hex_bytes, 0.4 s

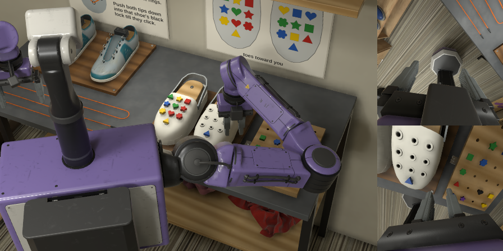R 82 1151 1155, -2 100 1, 100 2 7, 29. L -498 1016 1160, 0 100 0, 99 0 15, 94. Base. Camera 1263, -3 70 71, 100 4 0

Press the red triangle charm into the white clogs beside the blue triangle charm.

76098BB337F38027F9B08800800800800800800000800800800
